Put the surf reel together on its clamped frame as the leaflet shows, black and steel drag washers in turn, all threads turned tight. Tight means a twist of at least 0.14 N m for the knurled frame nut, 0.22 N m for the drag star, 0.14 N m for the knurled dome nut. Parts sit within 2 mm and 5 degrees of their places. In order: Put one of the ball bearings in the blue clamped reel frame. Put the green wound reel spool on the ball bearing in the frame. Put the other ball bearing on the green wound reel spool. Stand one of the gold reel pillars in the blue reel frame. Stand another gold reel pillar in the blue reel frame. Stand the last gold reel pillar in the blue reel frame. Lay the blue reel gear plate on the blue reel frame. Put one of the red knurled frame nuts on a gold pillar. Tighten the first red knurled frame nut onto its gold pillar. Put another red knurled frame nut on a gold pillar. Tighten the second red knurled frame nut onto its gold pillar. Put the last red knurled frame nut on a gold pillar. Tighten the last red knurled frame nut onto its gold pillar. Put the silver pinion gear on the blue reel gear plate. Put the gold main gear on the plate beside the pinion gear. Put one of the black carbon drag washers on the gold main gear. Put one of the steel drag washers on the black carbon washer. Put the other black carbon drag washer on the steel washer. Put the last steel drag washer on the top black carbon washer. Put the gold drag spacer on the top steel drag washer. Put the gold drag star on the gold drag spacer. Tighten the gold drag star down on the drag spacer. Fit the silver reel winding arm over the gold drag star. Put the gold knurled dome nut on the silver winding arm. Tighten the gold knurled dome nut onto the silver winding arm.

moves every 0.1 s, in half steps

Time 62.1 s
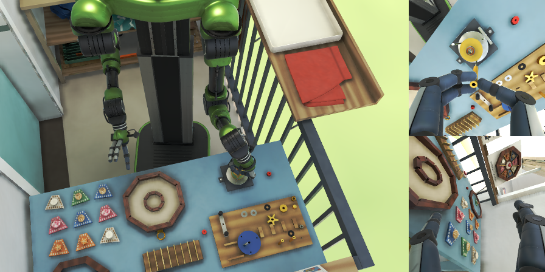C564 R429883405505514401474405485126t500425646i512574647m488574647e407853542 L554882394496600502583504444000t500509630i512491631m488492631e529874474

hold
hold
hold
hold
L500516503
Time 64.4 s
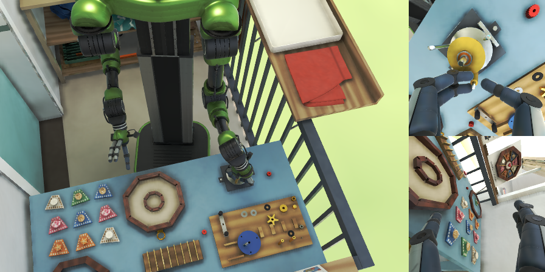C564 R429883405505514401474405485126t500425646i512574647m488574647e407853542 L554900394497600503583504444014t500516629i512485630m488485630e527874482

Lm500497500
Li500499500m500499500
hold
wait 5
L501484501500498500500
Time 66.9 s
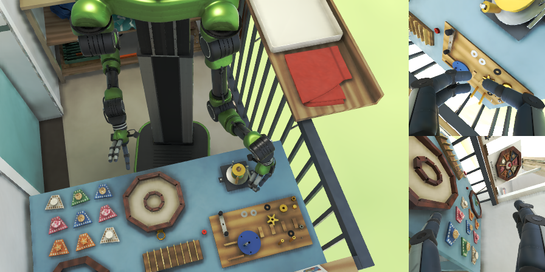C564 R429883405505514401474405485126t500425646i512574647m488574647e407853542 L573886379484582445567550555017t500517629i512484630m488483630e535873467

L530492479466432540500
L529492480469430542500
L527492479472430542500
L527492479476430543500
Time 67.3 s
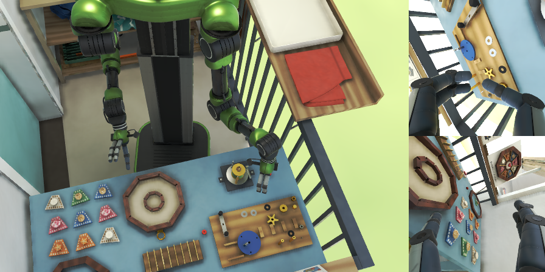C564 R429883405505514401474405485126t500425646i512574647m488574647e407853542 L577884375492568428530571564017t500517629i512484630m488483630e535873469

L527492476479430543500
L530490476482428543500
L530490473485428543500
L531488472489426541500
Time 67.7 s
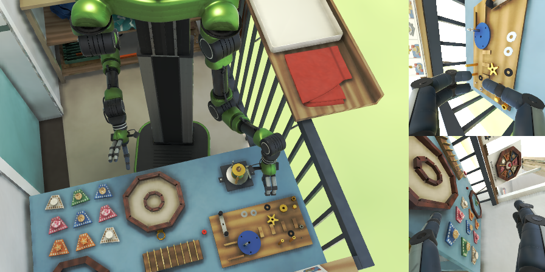C564 R429883405505514401474405485126t500425646i512574647m488574647e407853542 L582882370506561421488579560017t500517629i512484630m488483630e537873468

L533488470492424539500
L533490468497422533500
L533496468502424527500
L524512474509436519500
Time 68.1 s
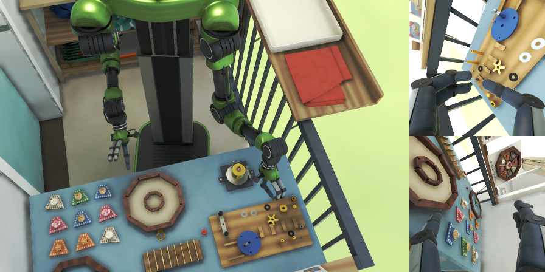C564 R429883405505514401474405485126t500425646i512574647m488574647e407853542 L588881365528563427452575546017t500517629i512484630m488483630e539872464

L516526482512452514500
L508526491510472510500
hold
hold
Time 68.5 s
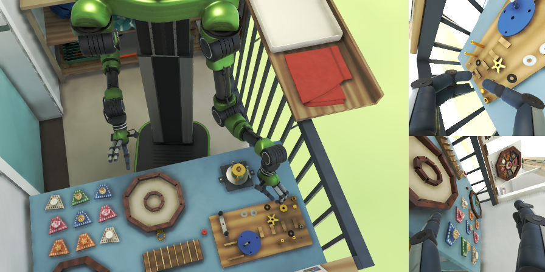C564 R429883405505514401474405485126t500425646i512574647m488574647e407853542 L590884364536568435441570541017t500517629i512484630m488483630e540871460

hold
hold
hold
B501496500
B503483500
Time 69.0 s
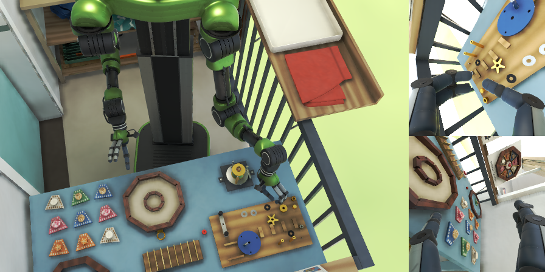C564 R428883405505514401474405485126t500425646i512574647m488574647e407853542 L589885364535568436440569540017t500517629i512484630m488483630e540871460

B505469500
B507461500
B507463500
B504475500
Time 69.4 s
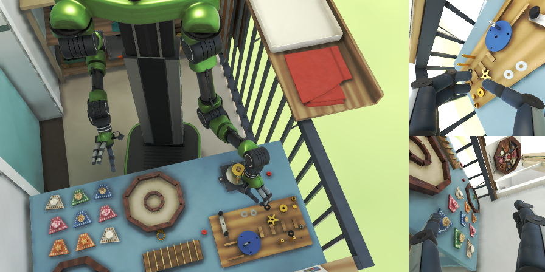C564 R411883402505515401474405485126t500425646i512574647m488574647e392852540 L572884361536568436441570541017t500517629i512484630m488483630e525871457

hold
hold
hold
hold
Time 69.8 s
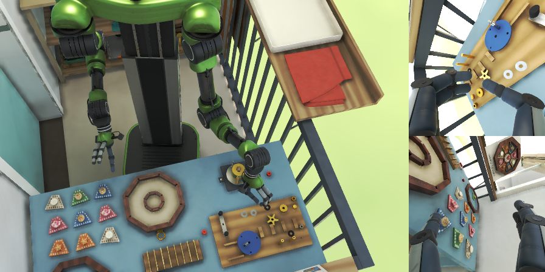C564 R413883402505514401475404485126t500425646i512574647m488574647e390853539 L574885361535568436440569540017t500517629i512484630m488483630e523871457

hold
hold
L499502501
hold
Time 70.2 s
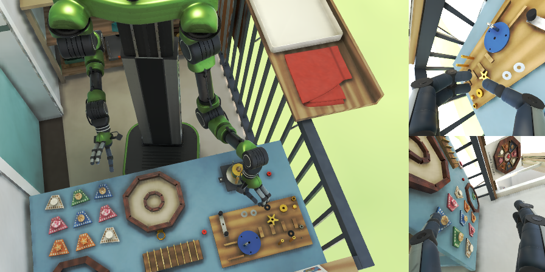C564 R411883402505514401474405485126t500425646i512574647m488574647e390853539 L572884361536568436441570541017t500517629i512484630m488483630e523871457

hold
hold
hold
hold
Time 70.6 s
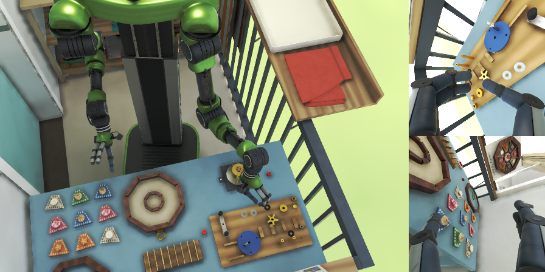C564 R412883402505514401474405485126t500425646i512574647m488574647e390853539 L572885361536568436441570541017t500517629i512484630m488483630e523871457

hold
L503486497497492500500t500501500i500499500
L507472493496482499500
L515472484500462503500
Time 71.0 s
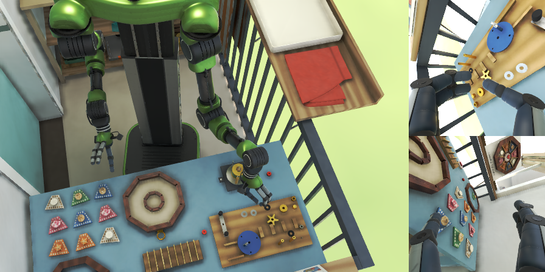C564 R412883402505514401474405485126t500425646i512574647m488574647e390853539 L573882361539567437439570536018t500518629i512483630m488483630e523871457

L524484474506444508500
L530496465511430515500
L534504463514424521500
L534508463516422523500
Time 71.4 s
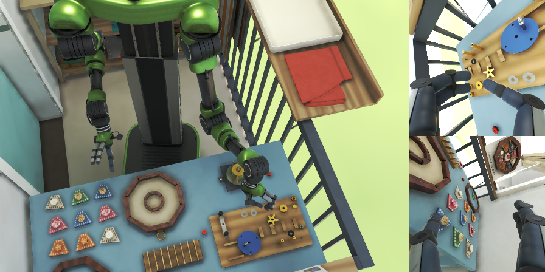C564 R412883402505514401474405485126t500425646i512574647m488574647e390852539 L578881356553574458424563515018t500518629i512483630m488483630e526867447

L534508463518422525500
L535510462518422528500
L537510463515422528500
L538510465510422528500
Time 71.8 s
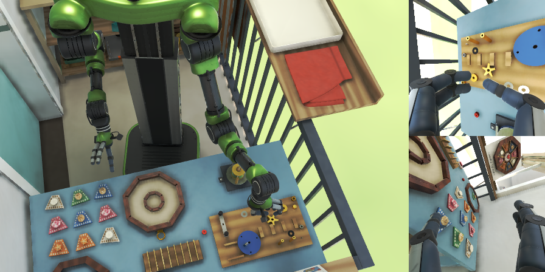C564 R412883402505514401474405485126t500425646i512574647m488574647e390852539 L584883350553584489415551485018t500518629i512483630m488483630e533859433

L538512465505422527500
L537512466501420525500
L538512467497420524500
L538512467494420524500
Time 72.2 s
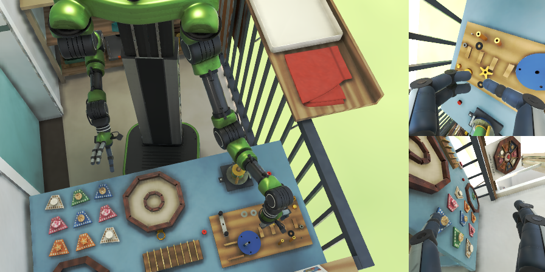C564 R412883402505514401474405485126t500425646i512574647m488574647e390852539 L590885345540591511423540450018t500518629i512483630m488483630e540850423

L540514466490420523500
L541514467488420522500
L540514469484420520500
L540514469482422519500
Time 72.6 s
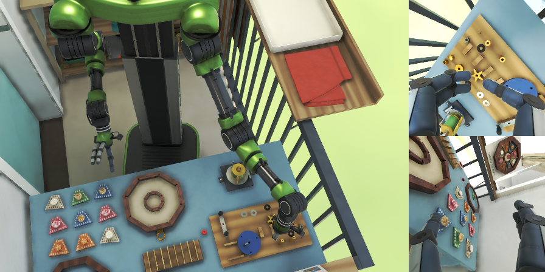C564 R412883402505515401474405485126t500425646i512574647m488574647e390852539 L596888340522596519449528419018t500518629i512483630m488483630e547841417

L538516470481422518500
L538516470479420514500
L538516470478420512500
L539518473475420509500
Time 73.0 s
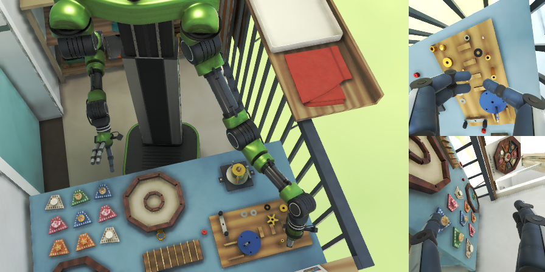C564 R412883402505515401474405485126t500425646i512574647m488574647e390852539 L602890335506599515487516402018t500518629i512483630m488483630e552836415

L537518472475422507500
L534522475475424504500
L530524476476430502500
L521532484482448499500
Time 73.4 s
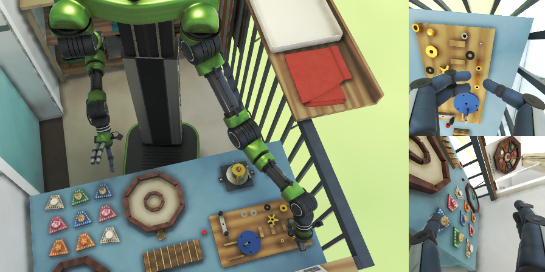C564 R412883402505515401474405485126t500425646i512574647m488574647e390853539 L607894331500600503527503404018t500518629i512483630m488483630e554836416

L511536491490468499500
L503530497
L500522500499494499500
L499512501499498499500
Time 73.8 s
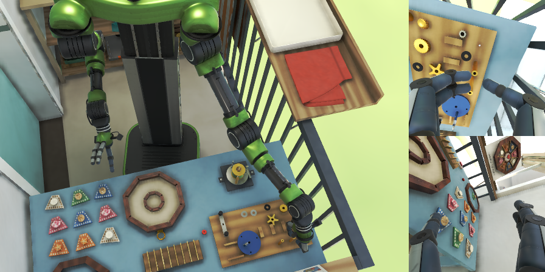C564 R412883402505515401474405485126t500425646i512574647m488574647e390853539 L608898330500600501536501407018t500518629i512483630m488483630e553836417

hold
hold
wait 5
L499498501
hold
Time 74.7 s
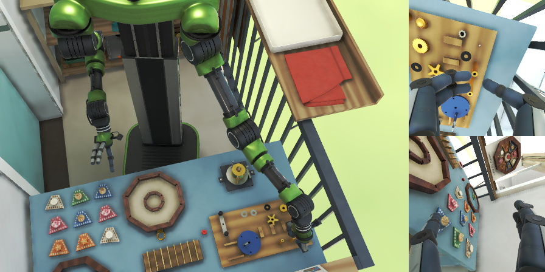C564 R412883402505515401474405485126t500425646i512574647m488574647e390853539 L608898330500600500536500407018t500518629i512483630m488483630e553837417

hold
hold
L500518503
L500536503499498501500
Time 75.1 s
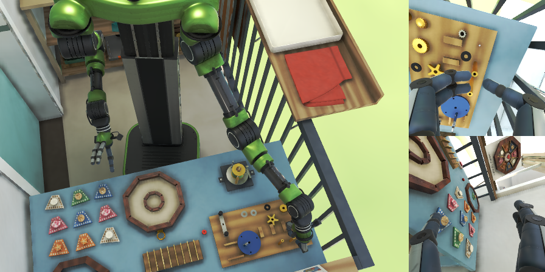C564 R412883402505514401474405485126t500425646i512574647m488574647e390853539 L608899330500600500536500407018t500518629i512483630m488483630e553837417

L499546504
L500544503
L500532503
hold
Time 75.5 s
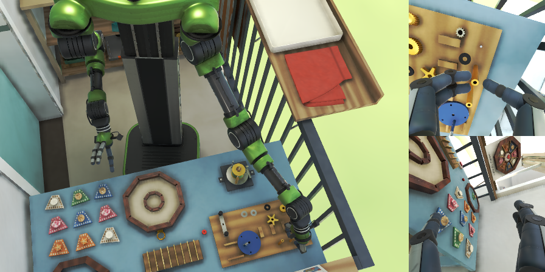C564 R412883402505515401474405485126t500425646i512574647m488574647e390853539 L608906330499600500537500407018t500518629i512483630m488483630e553836416

hold
L499502501
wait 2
Lt500495500i500505500m500504500
hold
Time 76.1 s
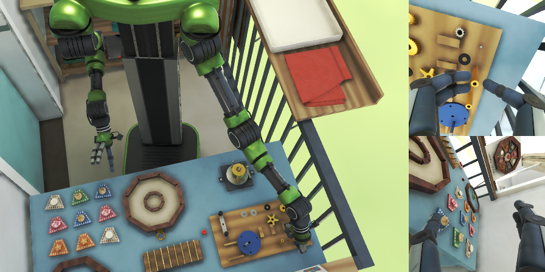C564 R412883402505515401474405485126t500425646i512574647m488574647e390853539 L608906330500600500537500407017t500518629i512483630m488484630e553836416

Lt500495500m500504500
Lt500495500i500505500m500505500
Lt500495500i500505500
Lt500495500i500505500m500505500
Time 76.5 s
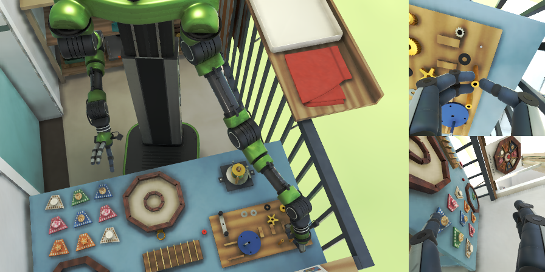C564 R412883402505515401474405485126t500425646i512574647m488574647e390853539 L608906330500600500537500407005t500511630i512489631m488489630e553836416

Lt500495500i500502500m500505500
Lt500501500i500499500m500505500
Lt500499499i500501499m500499500
Lt500498498i500504498m500499499
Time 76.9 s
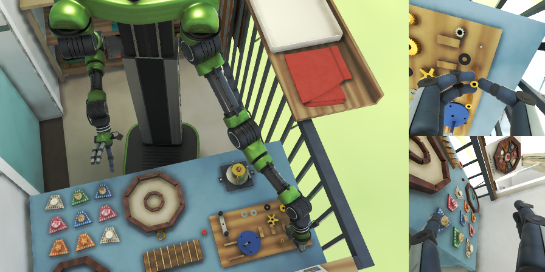C564 R412883402505514401474405485126t500425646i512574647m488574647e390853539 L608906330500600500537500407001t500510630i512490631m488494631e553836416

hold
Li500503499
hold
Lm500501500
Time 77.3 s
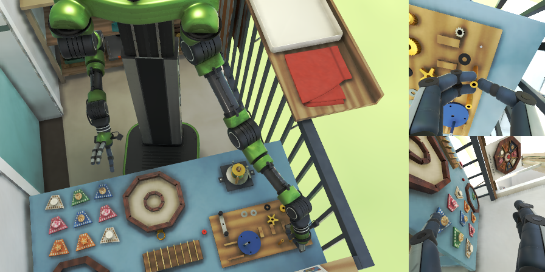C564 R412883402505515401474405485126t500425646i512574647m488574647e390853539 L608906330500600500537500407000t500509629i512491631m488492630e553836416

hold
hold
L499482501
L499462504500502500500
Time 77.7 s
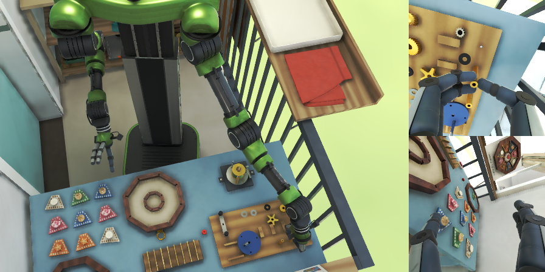C564 R412883402505515401474405485126t500425646i512574647m488574647e390853539 L608905330500600500537500407000t500509629i512491631m488492630e553836417

L488444522500506500500
L473436544500512500500
L458440572500518500500
L444448593500524500500
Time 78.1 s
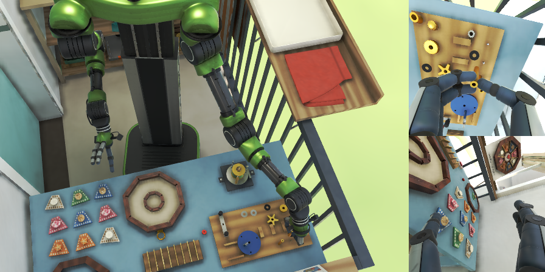C564 R412883402505515401474405485126t500425646i512574647m488574647e390853539 L605895337500600499531499405000t500509629i512491631m488492630e550844422

L436456607500526500500
L431460613501528501500
L431462616501528501500
L431464616501528501500
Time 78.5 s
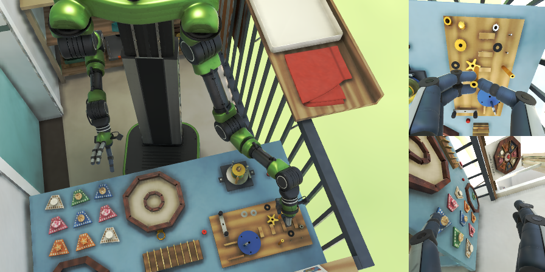C564 R412883402505514401474405485126t500425646i512574647m488574647e390853539 L594889354500600499517499401000t500509629i512491631m488492630e542858436

L431466616501528501500
L431466616501530501500
L431466616501530501500
L431466616501530501500
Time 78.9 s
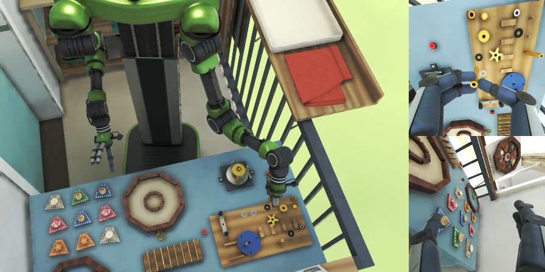C564 R412883402505514401474405485126t500425646i512574647m488574647e390853539 L584883372500600499501499400000t500509629i512491631m488492630e535866448

L431468616501528501500
L431468616501528501500
L431470616504528501500
L432472614504528501500
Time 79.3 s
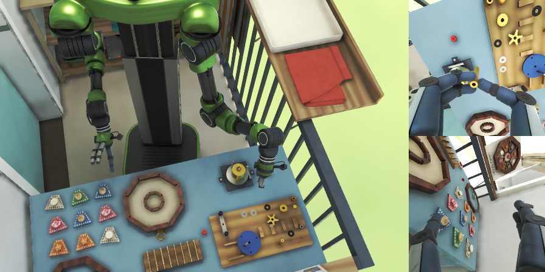C564 R412883402505514401474405485126t500425646i512574647m488574647e390853539 L573878390500600499486499401000t500509629i512491631m488492630e528870459

L434476610503528503500
L440486600501526501500
L456504574501518501500
L473522544
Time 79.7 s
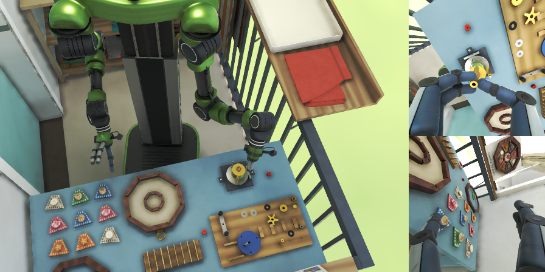C564 R412883402505514401474405485126t500425646i512574647m488574647e390853539 L564876405500600499474499404000t500509629i512491631m488492630e520873469

L488526519501506501500
L496520507
L499512501
hold
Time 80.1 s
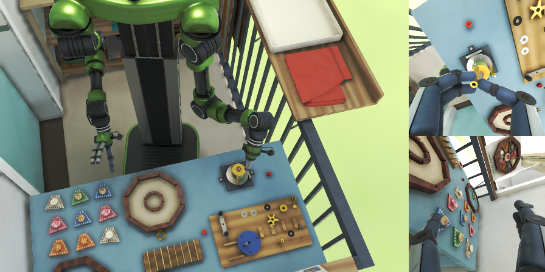C564 R412883402505514401474405485126t500425646i512574647m488574647e390853539 L563879406500600500472500404000t500509629i512491631m488492630e518873471

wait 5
L500502500
hold
hold
L501506501501500499500
L501510501506500497500
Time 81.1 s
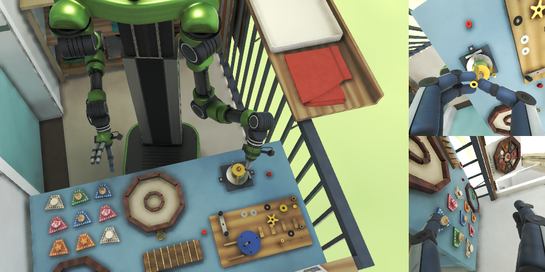C564 R412883402505514401474405485126t500425646i512574647m488574647e390853539 L564879406500600500472500404000t500509629i512491631m488492630e518873471

L503512503511500494500
L501514501
L504516501507500495500
L501518501
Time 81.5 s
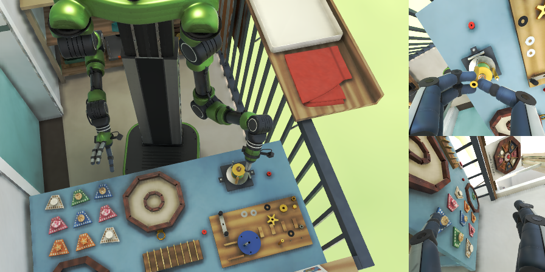C564 R412883402505514401474405485126t500425646i512574647m488574647e390853539 L564881406503600505472506404000t500509629i512491631m488492630e518873471

L501518501
L500518503501500499500
hold
hold
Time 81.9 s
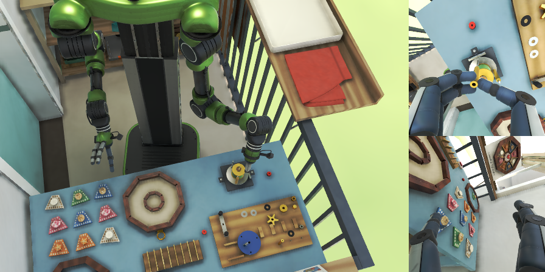C564 R412883402505514401474405485126t500425646i512574647m488574647e390853539 L564883406503600506472506404000t500509629i512491631m488492630e517874472

L500504500
hold
hold
L500516500
L500532500t500499500i500503498
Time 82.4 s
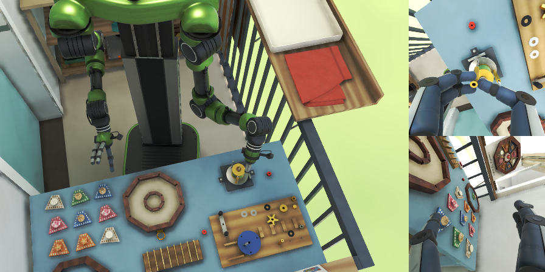C564 R412883402505514401474405485126t500425646i512574647m488574647e390853539 L564884406503600506472506404000t500509629i512491631m488492630e516874472

L500550500
L500560500
L499568501
L499568501
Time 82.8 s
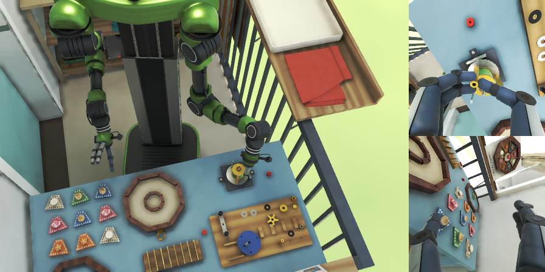C564 R412883402505514401474405485126t500425646i512574647m488574647e390853539 L564894406503600506472507404000t500509630i512491630m488493630e514874475

L500558500
L500546500
L500530500
hold
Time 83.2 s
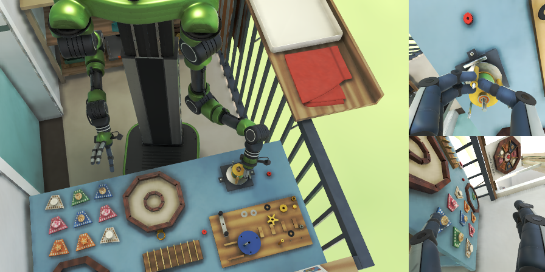C564 R412883402505514401474405485126t500425646i512574647m488574647e390853539 L564900406503600506472507404000t500509630i512491630m488493630e511874478

hold
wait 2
Li500502499
Lt500499500i500501500
Lt500501500i500499500m500499500
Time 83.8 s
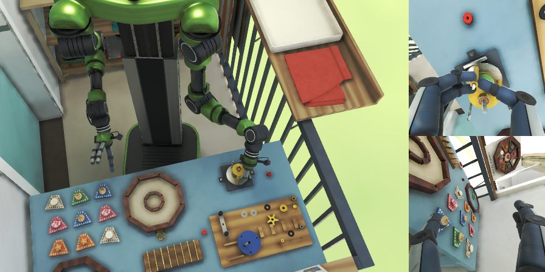C564 R412883402505514401474405485126t500425646i512574647m488574647e390853539 L564901406503600506472506404000t500509630i512491631m488493630e511874478

Lt500502500i500498500m500497500
Lt500504500i500496500m500496500
Lt500505500i500495500m500495500
Lt500508500i500493500m500493501
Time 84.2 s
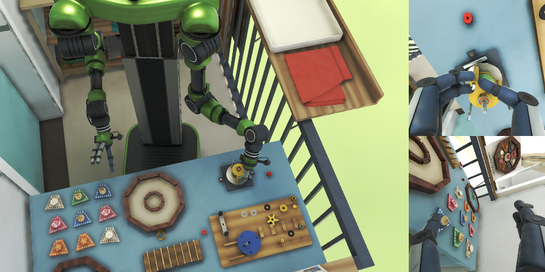C564 R412883402505514401474405485126t500425646i512574647m488574647e390853539 L564901406503600506472506404007t500512630i512487631m488489630e511874478

Lt500507500i500496500
Lt500506500
hold
Li500501500
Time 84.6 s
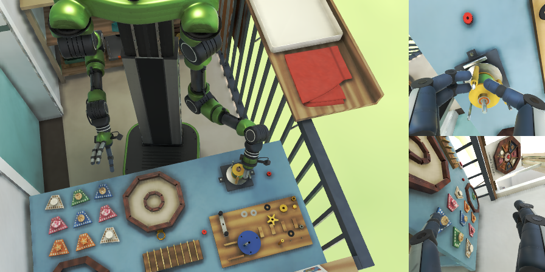C564 R412883402505514401474405485126t500425646i512574647m488574647e390853539 L564901406503600506472506404019t500520629i512484631m488484631e511874478

Lt500501500
hold
Lt500499500
hold
Lt500498500
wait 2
L500476500i500499500m500499500
L501450496
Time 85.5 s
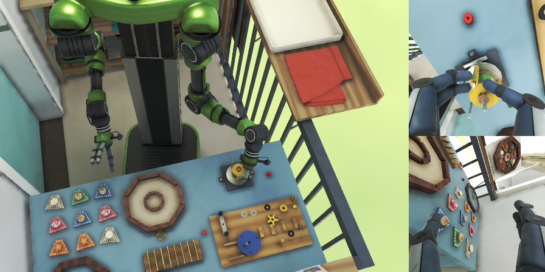C564 R412883402505514401474405485126t500425646i512574647m488574647e390853539 L564899406503600506472506404017t500518629i512484631m488483631e511874478

L513434468499496501500
L523436437499492501500
L536456405499490501500
L545478384497490503500
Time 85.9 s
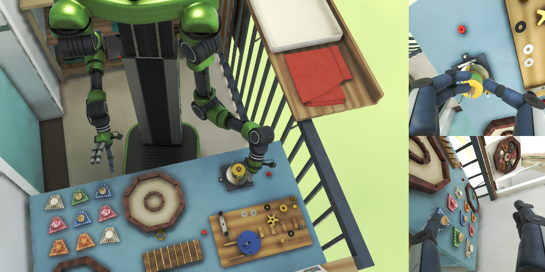C564 R412883402505514401474405485126t500425646i512574647m488574647e390852539 L569890394502600505476506403018t500518629i512483631m488483631e521873466

L549494374497490503500
L552502371496490502500
L550504369496490502500
L551506368496488499500
